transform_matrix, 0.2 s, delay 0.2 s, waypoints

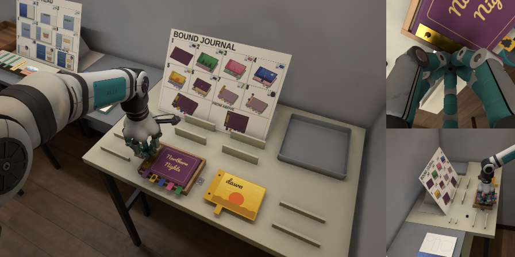R 547 396 66, 0 0 -100, -100 -1 0, 14, tips 0 -14 146, 13 -4 146, 8 13 146, -9 12 146, -14 -5 147. Base. Camera 346 -121 703, 41 56 -72, 78 -62 -3
matrix: 0.012 -1.000 -0.002 0.547 -1.000 -0.012 -0.001 0.396 0.001 0.002 -1.000 0.066; gripper: 0.014; thumb: 0.000 -0.014 0.146; index: 0.013 -0.004 0.146; middle: 0.008 0.013 0.146; ring: -0.009 0.012 0.146; little: -0.014 -0.005 0.147
base: 0.000 0.000 0.000

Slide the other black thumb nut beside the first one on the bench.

matrix: -0.711 -0.704 0.001 0.581 -0.704 0.711 0.004 0.441 -0.004 0.002 -1.000 0.063; gripper: 0.000; thumb: 0.000 -0.009 0.143; index: 0.004 -0.002 0.142; middle: 0.005 0.006 0.143; ring: -0.005 0.006 0.142; little: -0.006 -0.003 0.142
